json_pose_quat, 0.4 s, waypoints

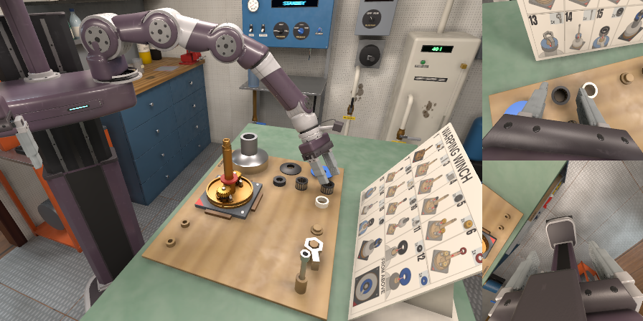R 343 -67 292, 0 0 -100, 0 -100 0, 94. L 462 660 69, 56 14 -82, 24 -97 0, 53. Base. Camera 910 112 548, -74 41 -53, 50 87 -3
{"right": {"position": [0.343, -0.067, 0.292], "rotation": [0.001, 1.000, 0.000, -0.001], "gripper": 0.094}, "left": {"position": [0.462, 0.660, 0.069], "rotation": [0.035, -0.946, -0.115, -0.300], "gripper": 0.053}, "base": [0.000, 0.000, 0.000]}

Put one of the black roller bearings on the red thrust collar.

{"right": {"position": [0.344, -0.067, 0.292]}, "left": {"position": [0.463, 0.661, 0.036], "rotation": [0.035, -0.947, -0.115, -0.299]}}
